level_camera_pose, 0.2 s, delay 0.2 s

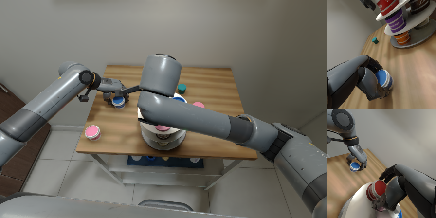R -41 412 340, -1 100 2, -16 -2 99, 62, tips 17 7 124, 27 86 125, 6 85 124, -13 40 66. L -199 561 435, 0 100 1, -91 1 -41, 40, tips 16 -17 123, 26 -75 125, 6 -72 125, -13 -40 60. Base. Head 5 55. Camera 590, 0 82 57, 100 0 0
R490603335499600502484498599062t500500500i500500500m500500500r500500500 L450640359500600501409501459040t500500500i500500500m500500500r500500500 B500500500 E500500

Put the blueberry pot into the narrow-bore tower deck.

R498585337499600502473498596062t500499500i500501500m500501500 L453628359501600501408501461025t502478495i499513497m500510496r500499497 E499500
